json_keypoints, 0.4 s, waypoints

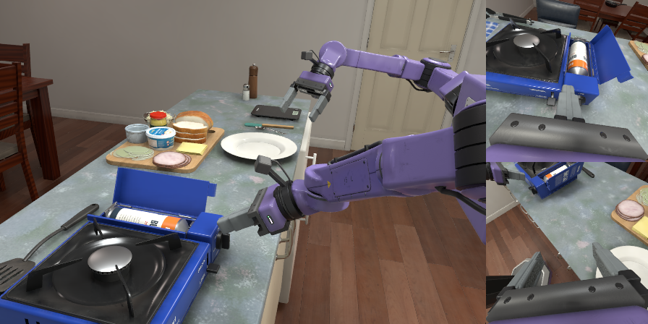R 495 -299 211, 38 59 -72, 86 -52 3, 94. L 581 191 112, 85 -4 -53, -4 -100 0, 0. Camera 432 824 522, 17 -90 -39, -98 -21 5
{"right": {"points": [449.8, -369.1, 296.8, 446.3, -269.4, 209.1, 543.9, -328.1, 212.5]}, "left": {"points": [479.7, 195.2, 175.4, 580.8, 180.8, 111.5, 581.6, 200.8, 111.5]}}

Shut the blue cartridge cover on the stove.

{"right": {"points": [451.7, -369.8, 295.7, 448.1, -270.0, 208.1, 545.8, -328.8, 211.3]}, "left": {"points": [515.6, 31.6, 207.5, 613.7, 17.5, 139.0, 614.5, 37.5, 139.0]}}
